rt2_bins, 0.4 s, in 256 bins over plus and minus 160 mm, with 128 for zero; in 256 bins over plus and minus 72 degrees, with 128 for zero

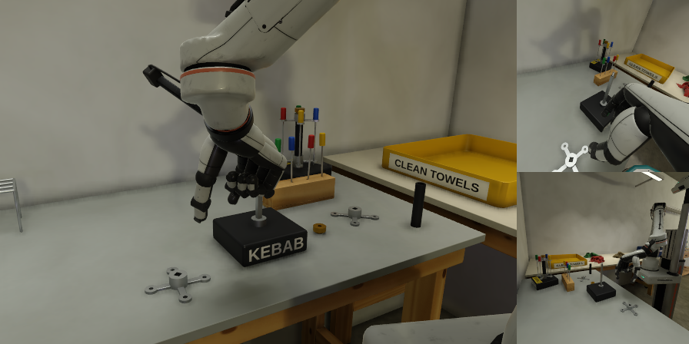R 453 343 150, 25 27 -93, 75 -67 1, 43, tips 21 22 177, 22 111 178, 9 62 106, -14 57 94, -30 55 85. Camera -236 371 417, 95 -13 -30, -14 -99 1

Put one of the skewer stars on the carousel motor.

0 112 154 92 128 128 144 176 128 128 128 128 128 128 128 128 128 128 128 128 128 128 128
